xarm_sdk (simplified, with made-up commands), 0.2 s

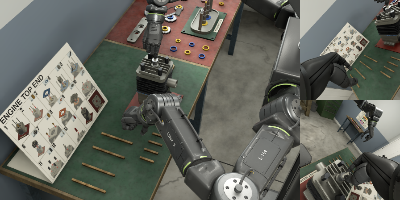R 530 -50 1071, 2 4 -100, -27 96 3, 1, tips 13 28 104, 13 47 105, 6 37 56, -8 35 50, -18 34 45. L 453 288 1072, 0 0 -100, -96 26 0, 14, tips 13 -20 105, 13 -58 106, 5 -36 62, -8 -34 56, -18 -33 50. Base. Camera 150 930 1954, 26 -63 -73, -92 -38 1
right.set_servo_cartesian([530.0, -49.6, 1071.2, 178.0, 2.0, -164.7])
right.set_gripper_position(11)
right.move_thumb(12.6, 28.4, 104.3)
right.move_index(13.4, 47.1, 105.5)
right.move_middle(5.6, 36.8, 56.0)
right.move_ring(-8.2, 35.5, 49.9)
right.move_little(-17.7, 34.1, 45.0)
left.set_servo_cartesian([452.5, 287.5, 1071.7, -180.0, -0.1, -105.2])
left.set_gripper_position(150)
left.move_thumb(12.9, -20.5, 104.6)
left.move_index(12.9, -58.1, 105.7)
left.move_middle(5.2, -36.5, 61.9)
left.move_ring(-8.4, -34.0, 55.7)
left.move_little(-17.6, -33.2, 50.2)
base.move(0.0, 0.0, 0.0)

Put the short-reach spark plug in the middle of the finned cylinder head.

right.set_servo_cartesian([530.3, -49.3, 1071.6, 178.0, 2.0, -164.7])
right.set_gripper_position(0)
right.move_thumb(13.9, 39.3, 100.3)
right.move_index(15.4, 35.9, 101.6)
right.move_middle(5.6, 36.8, 55.2)
right.move_ring(-8.3, 35.5, 49.5)
right.move_little(-17.7, 34.1, 44.0)
left.set_servo_cartesian([452.9, 287.8, 1071.5, -180.0, 0.0, -105.2])
left.set_gripper_position(149)
left.move_thumb(13.3, -20.7, 104.6)
left.move_index(12.8, -57.9, 105.7)
left.move_middle(5.1, -35.8, 61.5)
left.move_ring(-8.4, -34.0, 55.1)
left.move_little(-17.4, -33.2, 50.3)
base.move(0.0, -0.1, 0.0)
